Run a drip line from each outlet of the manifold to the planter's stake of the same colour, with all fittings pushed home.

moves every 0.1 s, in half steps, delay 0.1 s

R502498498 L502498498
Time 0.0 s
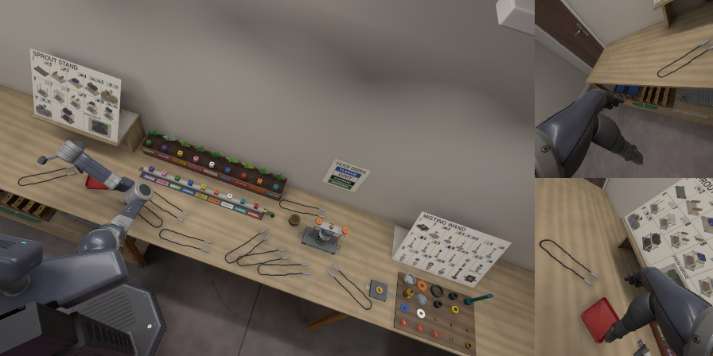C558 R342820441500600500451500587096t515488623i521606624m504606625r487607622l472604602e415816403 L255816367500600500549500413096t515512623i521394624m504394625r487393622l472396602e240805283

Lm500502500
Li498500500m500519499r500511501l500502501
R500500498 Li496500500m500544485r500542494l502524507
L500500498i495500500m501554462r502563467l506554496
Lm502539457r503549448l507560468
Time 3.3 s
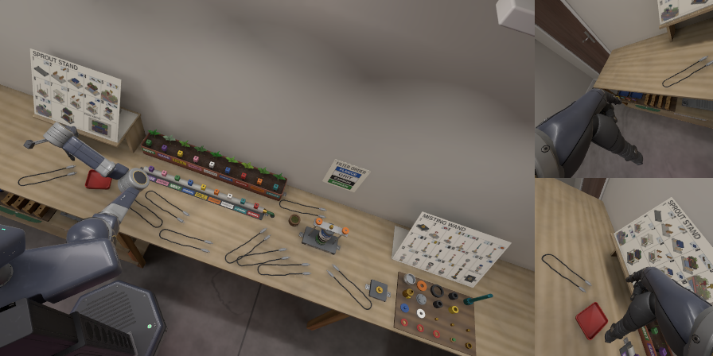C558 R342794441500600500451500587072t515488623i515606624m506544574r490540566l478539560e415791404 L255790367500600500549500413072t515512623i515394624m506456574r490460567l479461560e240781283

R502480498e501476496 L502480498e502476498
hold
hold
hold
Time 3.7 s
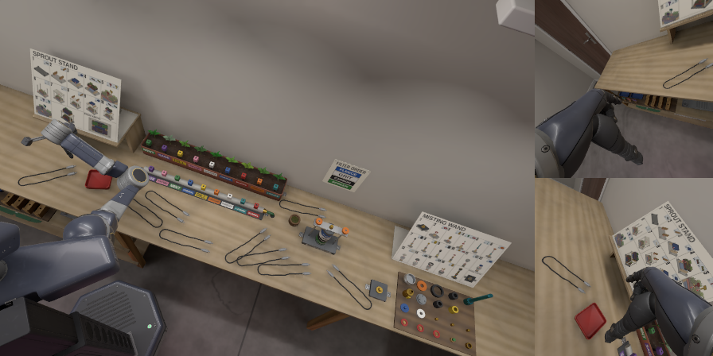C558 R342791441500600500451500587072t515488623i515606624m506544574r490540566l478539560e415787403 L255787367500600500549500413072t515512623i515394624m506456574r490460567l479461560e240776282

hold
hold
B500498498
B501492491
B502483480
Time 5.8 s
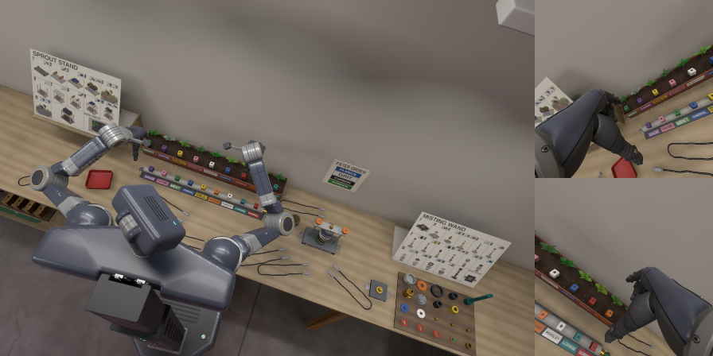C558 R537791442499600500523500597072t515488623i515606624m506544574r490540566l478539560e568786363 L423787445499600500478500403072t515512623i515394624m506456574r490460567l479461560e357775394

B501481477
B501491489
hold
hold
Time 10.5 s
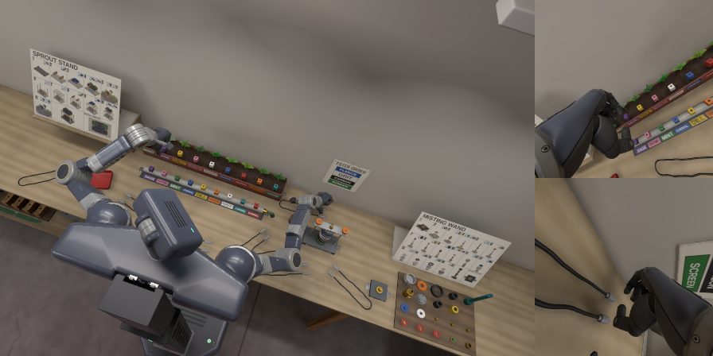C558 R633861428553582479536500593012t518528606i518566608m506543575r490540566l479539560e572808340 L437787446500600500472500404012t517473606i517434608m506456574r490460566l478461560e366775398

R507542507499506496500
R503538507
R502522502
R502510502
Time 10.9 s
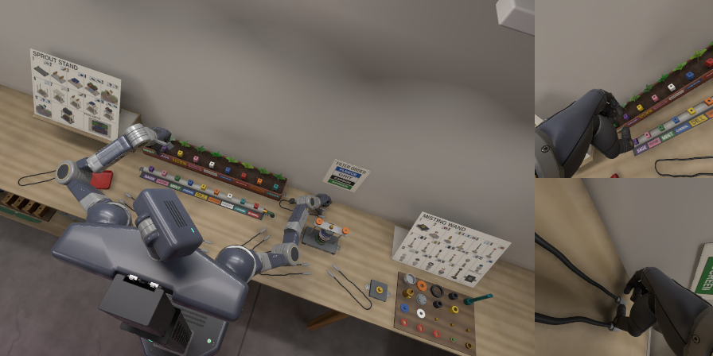C558 R634868430554581477539500592012t517528606i518566608m506543575r490540566l479539560e569808345 L437787446500600500472500404012t517473606i517434608m506456574r490460566l478461560e366775398

R502508500t500504500i500495500
R502504502t500505500
R500504500i501495500
Ri501495500
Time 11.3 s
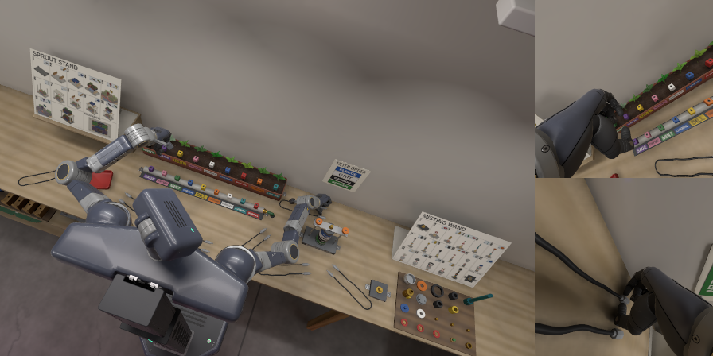C558 R634869430554581477539500592006t518532606i518562608m506543575r490540566l479539560e569807347 L437787445500600500472500404012t517473606i517434608m506456574r490460566l478461560e366775398

Rt500502500i501495500
Rt500498500i500499500
Rt501504497i501494496m500500498r500500499l500500498
R497498491t501511494i502489493m500500497r500500497
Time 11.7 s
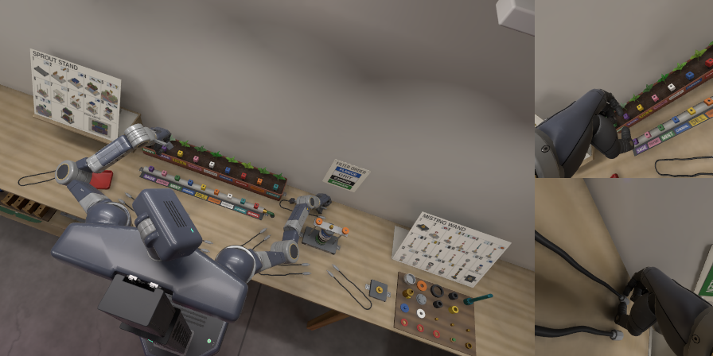C558 R634869430554581477539500592004t518532606i518559607m506543574r490540566l479539560e569807347 L437787445500600500472500404012t517473606i517434608m506456574r490460566l478461560e366775398

R496484489500500500500t502515492i503486491m500500497l501500497
R494456489t501512494i502488493m500500497r500500497
R492430486t501509497i502490496m500500497r500500497l501501497
R490406488t500506498i502493497m500500497r500500497e523488476
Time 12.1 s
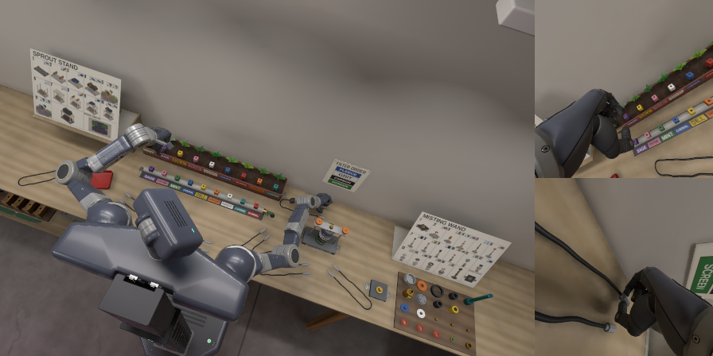C558 R633861428554581478539500592002t518534606i518559608m506544570r490540562l479540556e571808342 L437787446500600500472500404012t517473606i517434608m506456574r490460566l478461560e366775398

R489390492t500507497i502491496m500500497r500500497l500500498e527476484
R487380494t500509495i502489494m500500497r500501497l500500498e526472492
R483378493t501511494i502488493m500500497l500500498e523470498
R477376492500500502500t501512494i502487492m500500497r500501498l500501498e522466500
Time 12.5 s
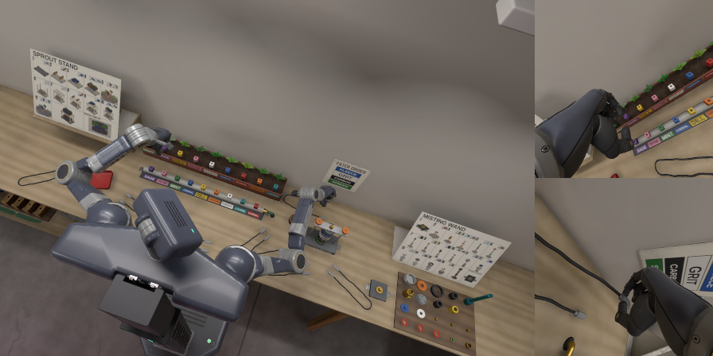C558 R630836427554581478539499592001t518535605i521558608m506544566r490541558l479540553e576803338 L437787446500600500472500404012t517473606i517434608m506456574r490460566l478461560e366775398

R471378489501500504500t501513493i500486490l500501498e524462502
R468382484506498511500t502514493i501485490m500501498r499501499
R464386484509496518500i503485490r499501499l500501499
R459388481514494523500m500501499r500501499
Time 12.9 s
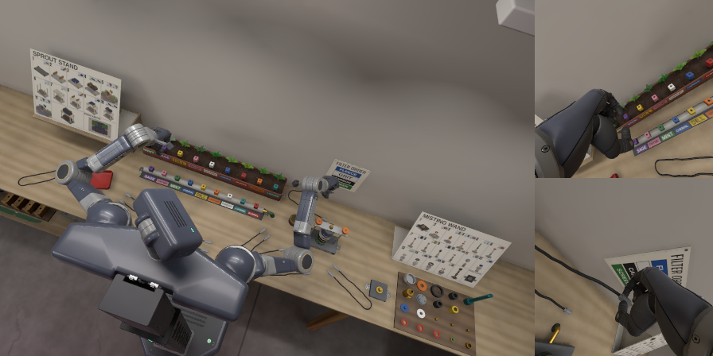C558 R624813424550585481537499593001t518535605i518558608m506544563r490541557l478541551e580798337 L437787446500600500472500404012t517473606i517434608m506456574r490460566l478461560e366776398

R453392479517492527500
R447398478519490530500
R439402477519492532500e511470504
R433408474520492534500e512470502
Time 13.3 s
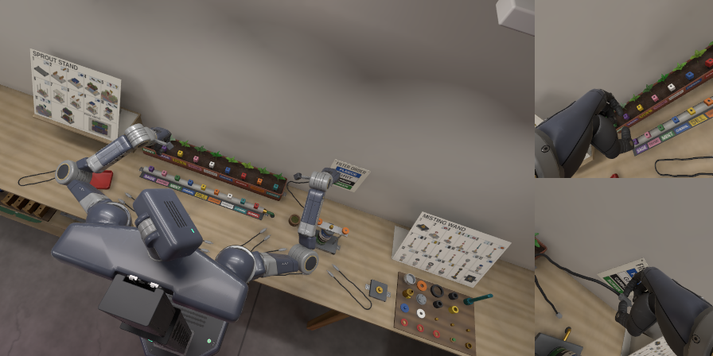C558 R611789420530595498532492595002t518535605i518558608m506545563r490542556l478542551e584790337 L437787445500600500472500404012t517473606i517434608m506456574r490460566l478461560e366775398

R429414475522492534500
R423424474522494534500
R419430476522494534500
R413438476522494536500 L498500498499500496500
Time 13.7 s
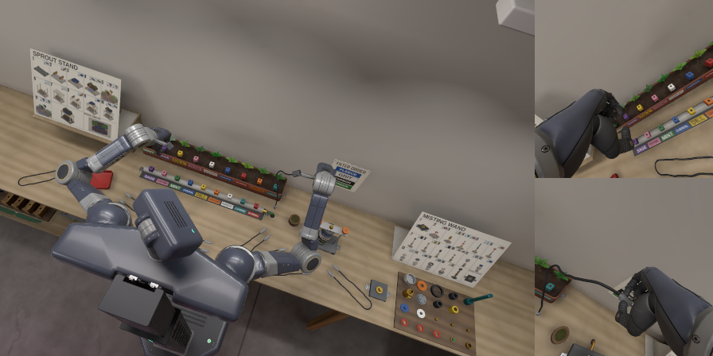C558 R596774416508599513529485594002t518535605i518558608m506545563r490542556l478542551e584788338 L437787445500600500472500404012t517473606i517434608m506456574r490460566l478461560e366775398

R408446478522494536500 L497500493497500491500
R408456480522496536500e493512505 L495498483494500479500
R405464483522498536500e497512493 L493496472490502466500
R403472485522500536500e487524502 L491490462488502455500
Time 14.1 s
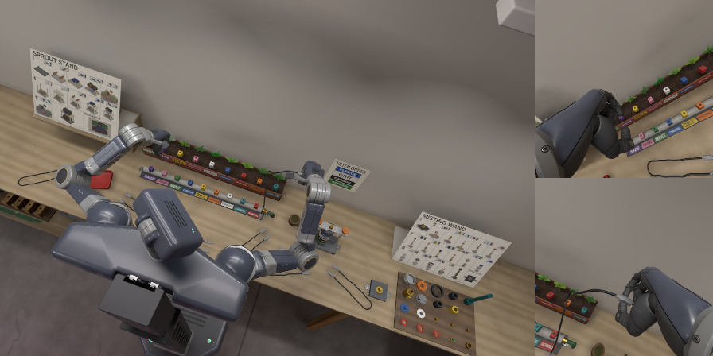C558 R572762412479592532532475592001t518535606i518557608m506545563r490542556l478542551e583791339 L437787442515599495471499404012t517473606i517434608m506456574r490460566l478461560e363782393

R401478487520500536500t501512493i503487491r499501499e477536516 L488486453487502449500
R399486494520500538500t501511494i503488492e470542523 L487482445487502447500
R399494498518500538500t500507497i501492495m500500499l500500499 L488482441487500447500
R402498503515502539500t500505498i501494497 L492490440487498449500
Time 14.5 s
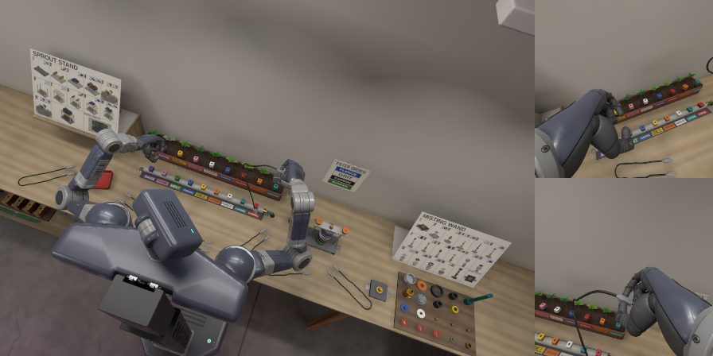C558 R552758411459580544539472588001t518535605i518557607m506545563r490543556l478542551e579797342 L436783432548587486471501404012t517473606i517434608m506456574r490460566l478461560e362795384

R403498509513504539500 L497502438488496451500
R404498516509504538500 L504520442492494456500
R403494521507504540500i501493496l501500501 L513540448492492462500
R404484524501502541500 L522556457493490470500
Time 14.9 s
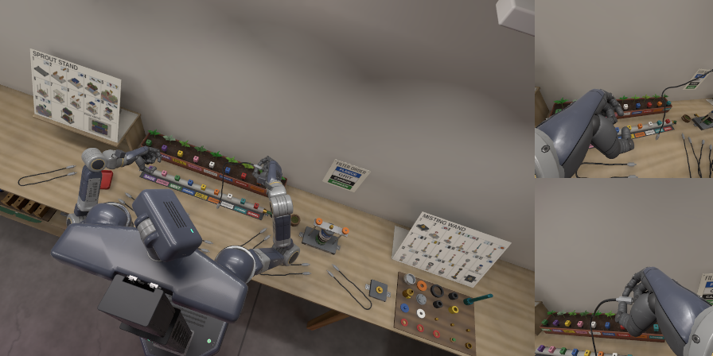C558 R530757415439560552549477584002t518534606i518558608m507545562r490543555l478542550e569806348 L437785419576563483476504403012t517473606i517434608m506456574r490460566l478461560e369816367

R409472522497500538500e469486551 L526564466493490481500
R416460518494498533500e478466557 L528562470495488491500
R425454511491496527500t501507496i502492495m500500501 L526554470496488499500
R444460504493496519500t501506497i502493496 L519538475496490501500
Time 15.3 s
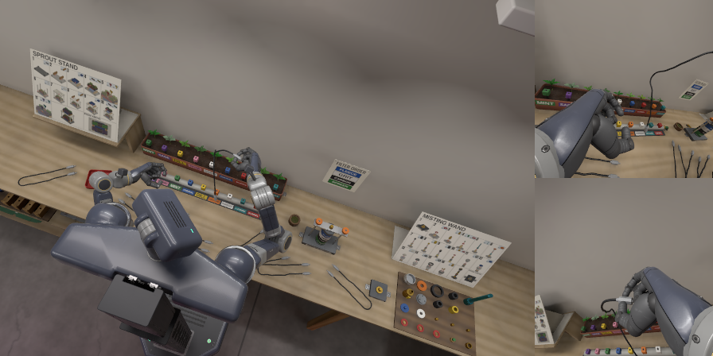C558 R507748420424542549552495585003t518534606i518558608m507545562r489543556l478542551e560801363 L444799412585552489486502401012t517473606i517434608m506456574r490460566l478461560e401836345

R465472500496498511500 L509524481495494503500
R482486497497500506500t500508496i501492495 L504512489
R494494497500500502500t501510495i501490494 L501502494500500502500
Rt501508496i501492495
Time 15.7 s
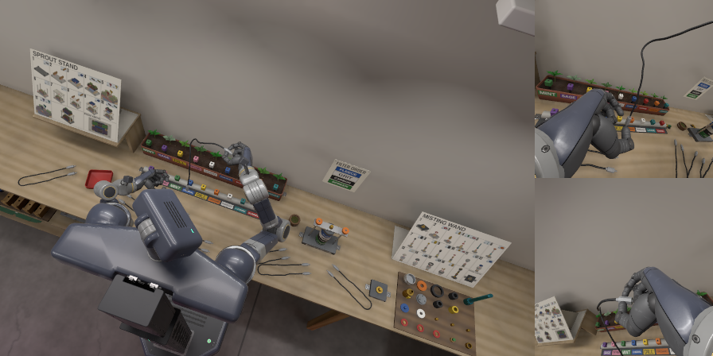C558 R503744420421539548552500585003t518534606i519558608m506545563r489543556l478542551e558797368 L445802409584553491489500401012t517473606i517434608m506456574r490460566l478461560e410838342

Rt501507496
Rt500506497i501493496 L500500498
hold
R501500496t501508496i502492495
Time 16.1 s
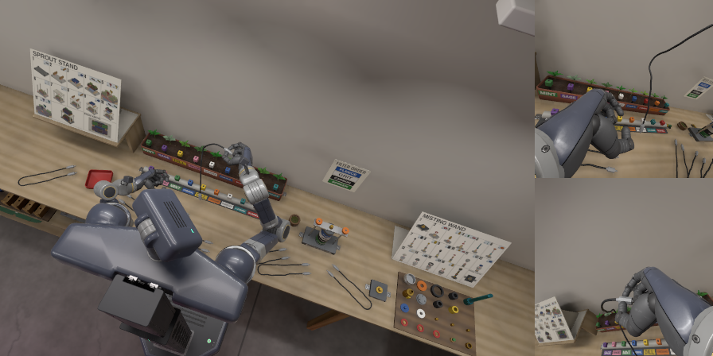C558 R503744420421539548552500586003t518534606i518558608m506545563r489543556l478542551e559797368 L445802409584553491489500401012t517473606i517434608m506456574r490460566l478461560e410838342

Rt501510495i502490494
Rt501511494
Rt501512494i502488493
hold
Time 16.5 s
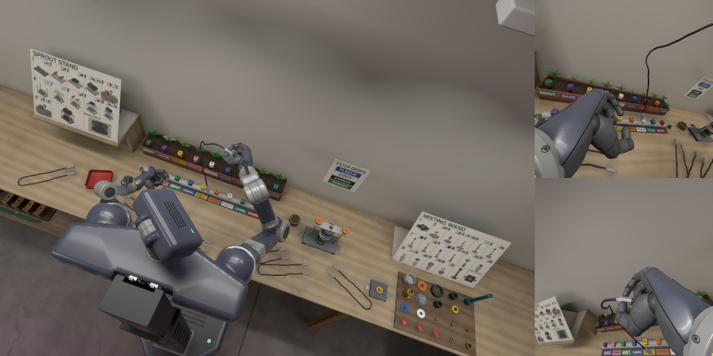C558 R503745420421539548552500586003t518534606i518558608m506545563r489543556l478542551e559797367 L445802409584553491489500401012t517473606i517434608m506456574r490460566l478461560e410838342

hold
Rt501508497i502492496
hold
Rt501508496
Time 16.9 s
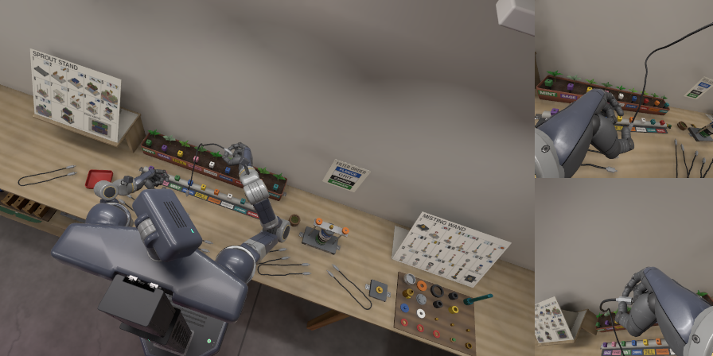C558 R503745420421539548552500586002t518534607i519558608m506545563r489543556l478542551e559797367 L445802409584553491489500401012t517473606i517434608m506456574r490460566l478461560e410838342

hold
hold
hold
hold
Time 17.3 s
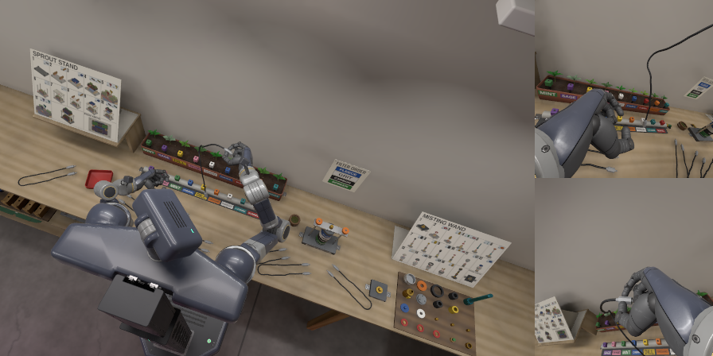C558 R503745420421539548552500586002t518534607i519558608m506545563r489543556l478542551e559797367 L445802409584553491489500401012t517473606i517434608m506456574r490460566l478461560e410838342

hold
hold
hold
hold
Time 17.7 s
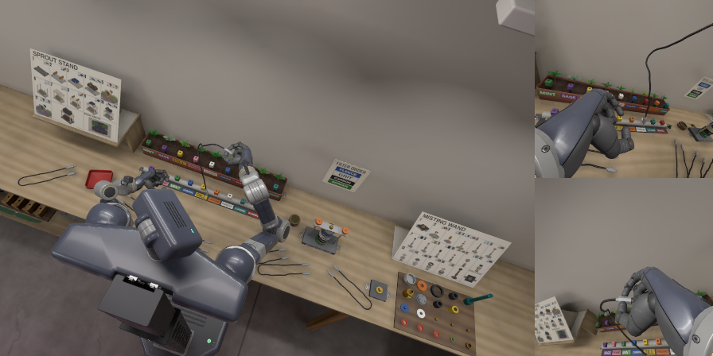C558 R503745420421539548552500586002t518534607i519558608m506545563r489543556l478542551e559797367 L445802409584553491489500401012t517473606i517434608m506456574r490460566l478461560e410838342

hold
hold
hold
hold
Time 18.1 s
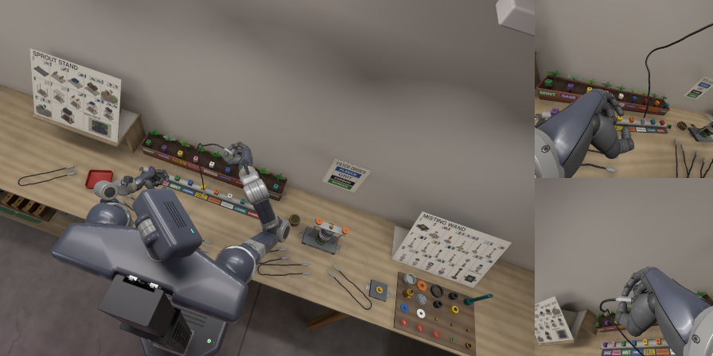C558 R503745420421539548552500586002t518534607i519558608m506545563r489543556l478542551e559797367 L445802409584553491489500401012t517473606i517434608m506456574r490460566l478461560e410838342

hold
hold
hold
hold
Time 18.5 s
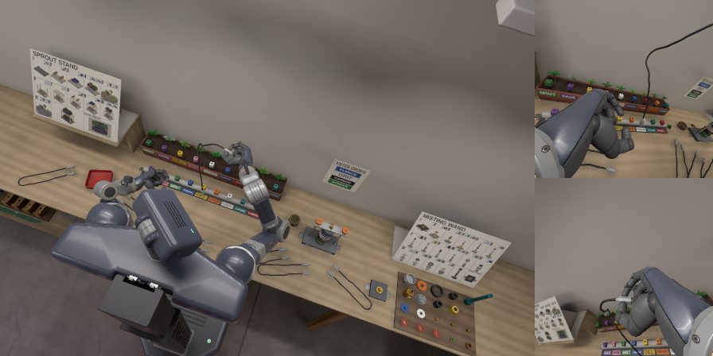C558 R503745420421539548552500586002t518534607i519558608m506545563r489543556l478542551e559797367 L445802409584553491489500401012t517473606i517434608m506456574r490460566l478461560e410838342

hold
hold
hold
hold
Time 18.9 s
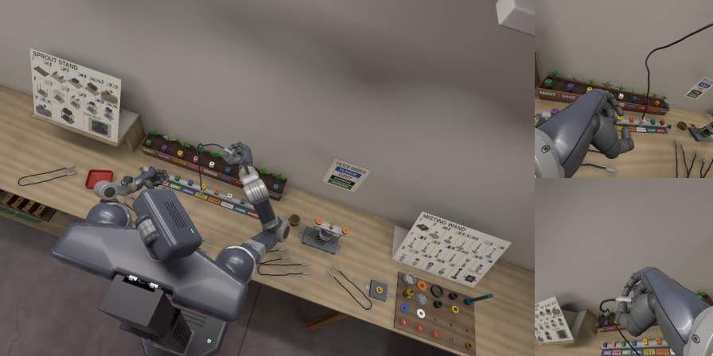C558 R503745420421539548552500586002t518534607i519558608m506545563r489543556l478542551e559797367 L445802409584553491489500401012t517473606i517434608m506456574r490460566l478461560e410838342

hold
hold
hold
hold
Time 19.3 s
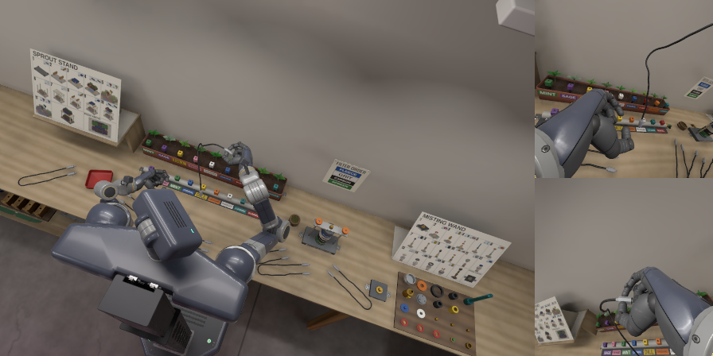C558 R503745420421539548552500586002t518534607i519558608m506545563r489543556l478542551e559797367 L445802409584553491489500401012t517473606i517434608m506456574r490460566l478461560e410838342

hold
hold
hold
hold
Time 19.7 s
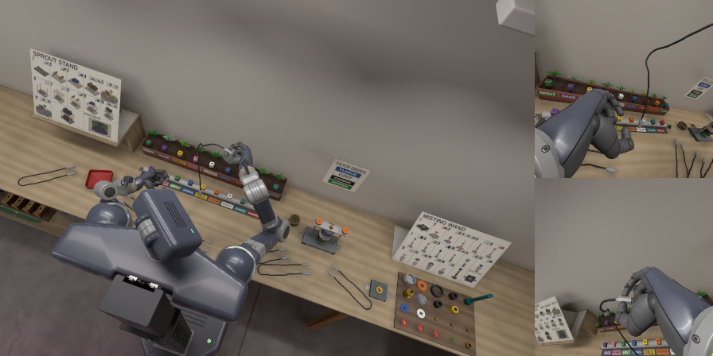C558 R503745420421539548552500586002t518534607i519558608m506545563r489543556l478542551e559797367 L445802409584553491489500401012t517473606i517434608m506456574r490460566l478461560e410838342

L512508502496502499500t500502500i499497500
L525520506492504497500t500504500i499496500
R500500498 L544538514489508496500
L557554520483512493500
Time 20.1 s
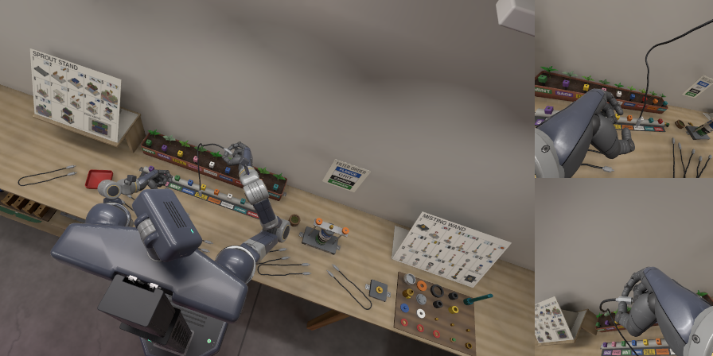C558 R503745420421539548552500586002t518534607i519558608m506545563r489543556l478542551e559797367 L449806411585551487487496401016t517475606i517431608m506456574r490460566l478461560e411838342

L567568526479514490500
L570578527477514490500
L575574521479512490500
L576560516485508493500
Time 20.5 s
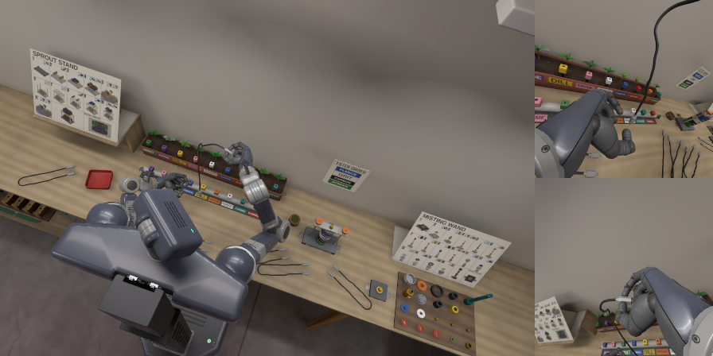C558 R503745420421539548552500585002t518534607i519558608m506545563r489543556l478542551e559797367 L467823416586540468474480406018t517476606i517430608m506456574r490460566l478461560e414838341

Rt502508496 L562538507490504496500
L543518499496500497500
L521504498
hold
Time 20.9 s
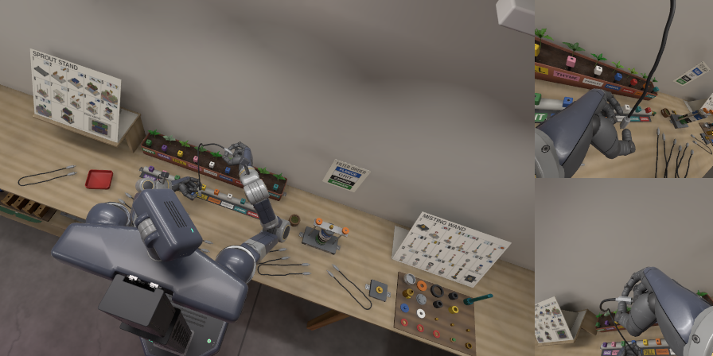C558 R503745420421539548552500586002t519534607i519558608m506545563r489543556l478542551e559797367 L477828417586537464471477407018t517476606i517430608m506456574r490460566l478461560e414838341

L500498500500500500500
hold
L498500498
hold
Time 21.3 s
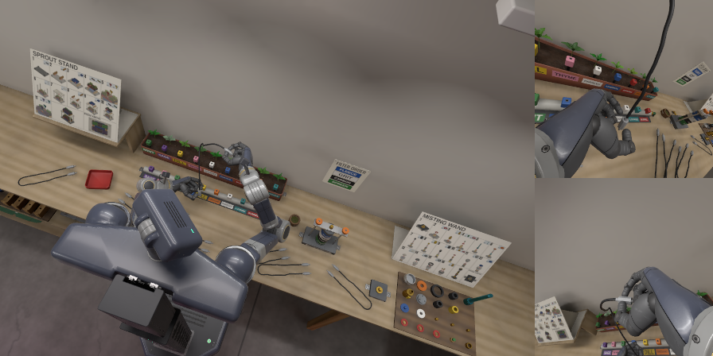C558 R503745420421539548552500586002t519534607i519558608m506545563r489543556l478542551e559797367 L477828417586537464471476407018t517476606i517430608m506456574r490460566l478461560e413838341

hold
hold
hold
L504502499497500506500t501495500i501505500
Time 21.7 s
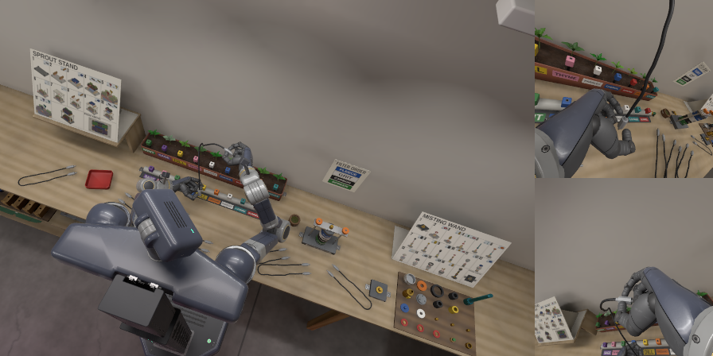C558 R503745420421539548552500586002t519534607i519558608m506545563r489543556l478542551e559797367 L477828417586537464471476407018t517476606i517430608m506456574r490460566l478461560e413838341

L509504497496500510500
Lt500496500i500505500
L500500498t500498500i501505500
Li501505500
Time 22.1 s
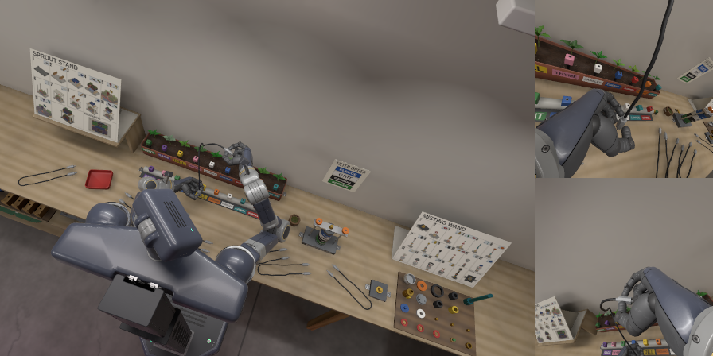C558 R503745420421539548552500586002t519534607i519558608m506545563r489543556l478542551e559797367 L478829417584540463472474408010t518472606i517436608m506456574r490460566l478461560e410838343

Lt500498500i501505500
Lt500497500i500505500
Lt500496500i500505500
Lt500496500i500505500
